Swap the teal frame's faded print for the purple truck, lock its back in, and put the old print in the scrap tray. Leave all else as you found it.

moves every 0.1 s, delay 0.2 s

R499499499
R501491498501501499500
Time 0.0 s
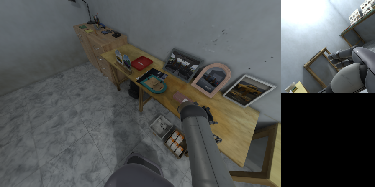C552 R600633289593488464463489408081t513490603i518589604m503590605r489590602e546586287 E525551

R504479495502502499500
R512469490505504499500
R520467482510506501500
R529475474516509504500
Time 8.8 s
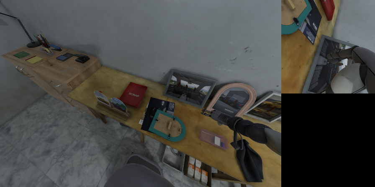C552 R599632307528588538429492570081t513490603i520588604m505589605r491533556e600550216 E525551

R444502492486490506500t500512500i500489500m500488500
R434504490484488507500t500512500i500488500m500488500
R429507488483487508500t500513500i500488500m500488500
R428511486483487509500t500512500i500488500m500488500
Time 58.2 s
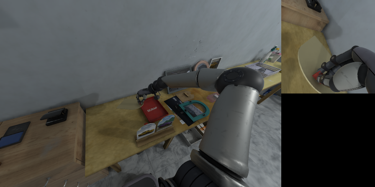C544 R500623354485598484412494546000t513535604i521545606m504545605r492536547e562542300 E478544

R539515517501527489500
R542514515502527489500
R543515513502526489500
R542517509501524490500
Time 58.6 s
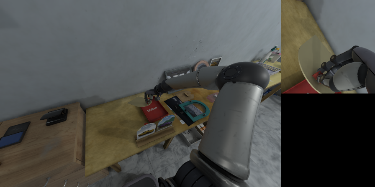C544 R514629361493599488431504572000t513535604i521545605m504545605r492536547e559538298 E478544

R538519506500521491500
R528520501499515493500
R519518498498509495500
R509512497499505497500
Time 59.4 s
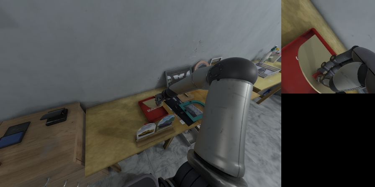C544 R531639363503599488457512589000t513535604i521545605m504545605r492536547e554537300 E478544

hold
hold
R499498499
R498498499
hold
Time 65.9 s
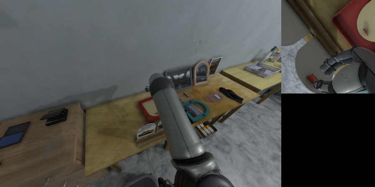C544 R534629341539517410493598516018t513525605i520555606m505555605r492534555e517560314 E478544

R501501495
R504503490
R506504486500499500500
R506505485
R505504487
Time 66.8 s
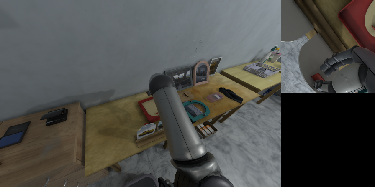C544 R537631335540517410493599516018t513525605i520555606m505555605r492534555e516556313 E478544

hold
hold
hold
Rt500507500i500494500m500495500
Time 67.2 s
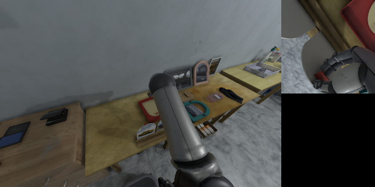C544 R538631334541518410493598516018t513525605i520555606m505555605r492534555e516555312 E478544

hold
Rt500507500i500494500m500495500
Rt500506500i500494500m500495500
Rt500506500i500494500m500495500
Ri500494500m500495500
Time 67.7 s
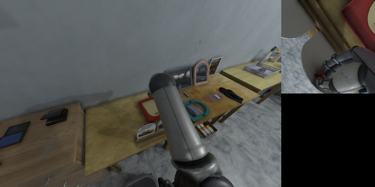C544 R538631334541518410493598516005t513532605i520548606m505549605r492534555e516555312 E478544

Rt500503499i499497499m500498500
R499497499t501509497i498495498m500497498
R499493499t502516494i498494497m500495497r500500497
R499489499t502520491i499493496m499494496
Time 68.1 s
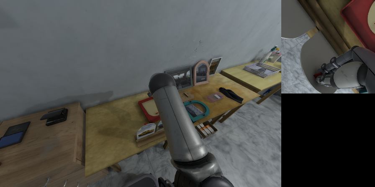C544 R538631334541518410493598516000t512533606i520544606m505546606r492534555e516555312 E478544

R499484498
R499480498t503518492r500500498
R499479499t503516493m500492496r500500498
R500481499t503516494i497491497r500500498
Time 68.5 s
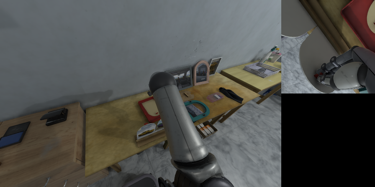C544 R538628334541518410493598516000t512536604i521544605m505546605r492534552e516552311 E478544

R499486499
R499491499r500500498
R499496499
hold
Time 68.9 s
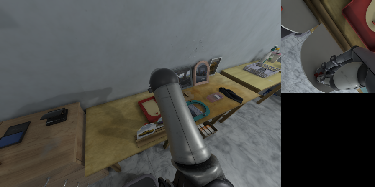C544 R538622334541518410493598516000t512536605i521544606m506546605r492534550e516549310 E478544

Rr500501498
hold
R502498506502500500500
R507496519507501501500
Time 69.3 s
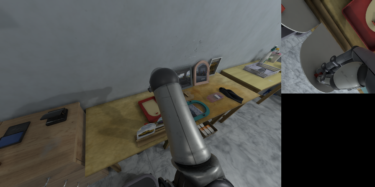C544 R538621334541518410493598516000t512535605i521544606m506546605r492535548e516549310 E478544

R512495533511500503500
R514496542515498507500
R510498541515494513500
R504500535513491519500
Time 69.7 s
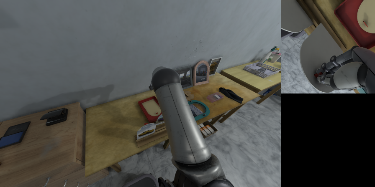C544 R541621341540526412491597524000t512535605i521544606m506546605r492535547e520551312 E478544

R496502525510488523500
R489504517507486526500
R483504510506484527500
R478503504506483528500
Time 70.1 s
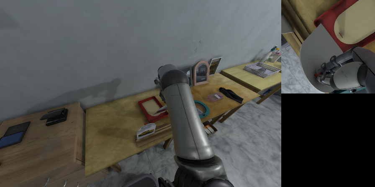C544 R542622354541547422466587535000t512535605i521544606m506546605r492535547e528552313 E478544

R475501501506483527500e513492497
R473500498506484527500
R471498497506484527500
R470496495506484527500
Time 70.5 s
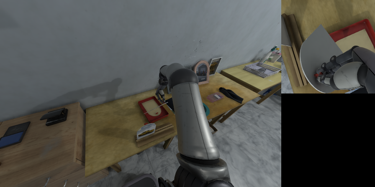C544 R534624356537565434434568530000t512535605i521544606m506546605r492535547e534550312 E478544

R468492494507483527500
R468490494508484527500
R468488493509484527500t504517493r500501500
R468486493510485526500
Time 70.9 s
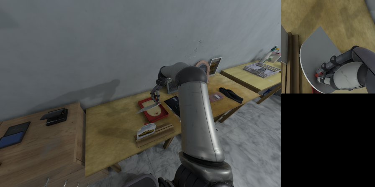C544 R523623355525580445411541519000t512535605i521544606m506546605r492535547e539547311 E478544

R468483492511485526500
R468480492512486526500
R469479491513486526500
R470477490514487526500
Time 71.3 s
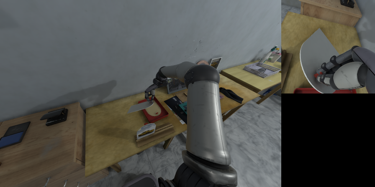C544 R512619354507591459401509504000t513536605i521545606m506546605r492536547e546545308 E478544

R471475489514487525500
R472473487514488525500
R474474485513488524500
R477478483512489523500
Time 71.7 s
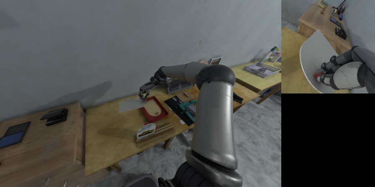C544 R501611351483595474403479487000t513536605i521545606m506546605r492536547e554544305 E478544

R481484483509491519500
R486491484506493514500
R491496487503496508500
hold
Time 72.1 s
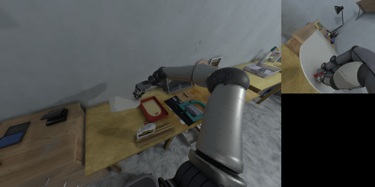C544 R492604346462591483414459471000t513536605i521545606m506546605r492536547e561546304 E478544

hold
R499499499500500501500
hold
hold
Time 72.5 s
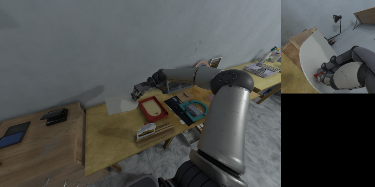C544 R491604344458589484417455468000t513536605i521545606m506546605r492536547e562547303 E478544

B500499500
B500493500
B500485500
B501475500
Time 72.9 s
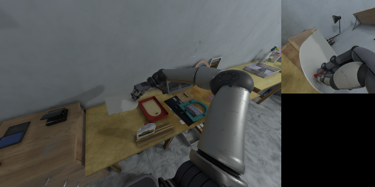C544 R491604344457589484417454468000t513536605i521545606m506546605r492536547e563547304 E478544

B501467500
B501459500
B501453500
B502447500
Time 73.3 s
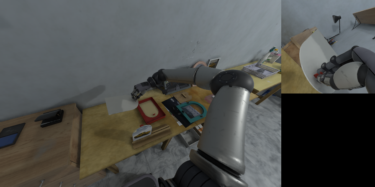C544 R491604344457589484417454468000t513536605i521545606m506546605r492536547e565547304 E478544

B502442500
B502437500
B502433500
B502429500
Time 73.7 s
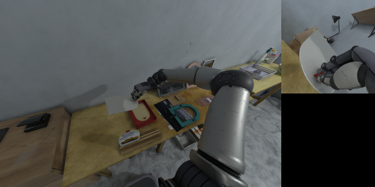C544 R491604344457589484417454468000t513536605i521545606m506546605r492536547e566547305 E478544

B501428500
B501427500
B502427499
B502428499
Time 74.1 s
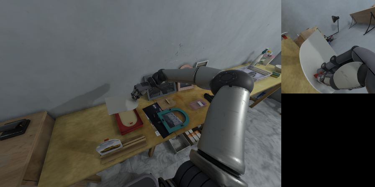C544 R491604344457589483417454468000t513536605i521545606m506546605r492536547e566547304 E478544

B502431500
B502434500
B502438500
B502442500
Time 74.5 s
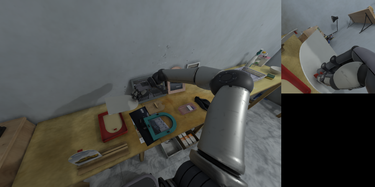C544 R491604344457589483417454468000t513536605i521545606m506546605r492536547e565547304 E478544

B501448500
B501455500
B501462500
Ri497490496m499493497 B501470500
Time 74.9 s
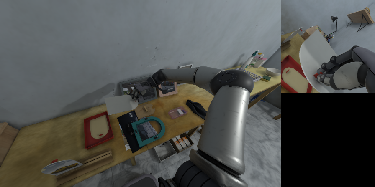C544 R490604344457589483417454468000t513536605i521545606m506546605r492536547e563547304 E478544

B501478500
B501486500
hold
hold
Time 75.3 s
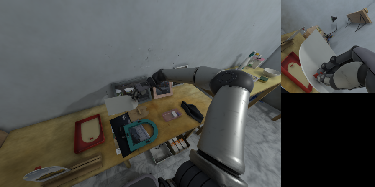C544 R490604344457589483417454468000t513536605i521545606m505546606r492536547e562547303 E478544

hold
hold
hold
hold
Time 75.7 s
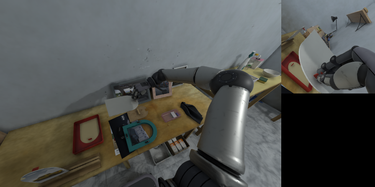C544 R491604344458589484417454468000t513536605i521545606m505546606r492536547e562547303 E478544

hold
hold
R507511495501500498500
R516525490502500496500
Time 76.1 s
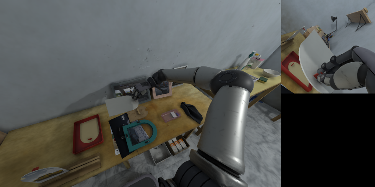C544 R491604344457589484417454468000t513536605i521545606m505546606r492536547e562547303 E478544

R524539486503500493500
R529546483503499492500
R530551482504499490500
R530554482504499490500
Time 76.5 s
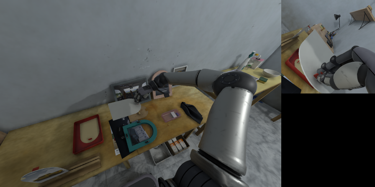C544 R496613341462591486415460467000t513536605i521545606m505546606r492536547e566549302 E478544

R529556482504500490500
R528557483503500491500
R525556485503499492500e504516505
R521553487503499493500e501519508
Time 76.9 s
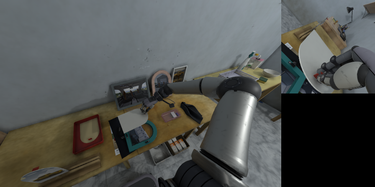C544 R507632335473596490411471465000t513536605i521545606m505546606r492536547e570553302 E478544

R515544491e499517508
R510533493501500497500e500515506
R505519496
R502508498
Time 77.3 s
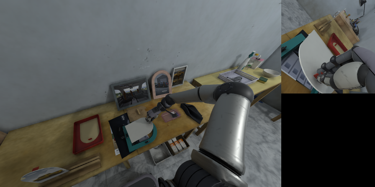C544 R515650331480598492409478464000t513536605i521545606m505546606r492536547e571559304 E478544

hold
hold
hold
hold
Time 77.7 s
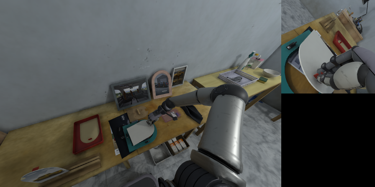C544 R516654331481598492409479464000t513536605i521545606m505546606r492536547e571561305 E478544

R501501498505505500500
R503503496510510500500
R504504494513513501500
R504504494513513501500
R502507496509509500500
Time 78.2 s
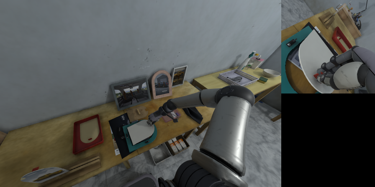C544 R517655330480598503406482470000t513536605i521545606m505546606r492536547e576560300 E478544

R501510498
R500512499
R500512500500499500500
R498508500500495500500t503516493m499492495
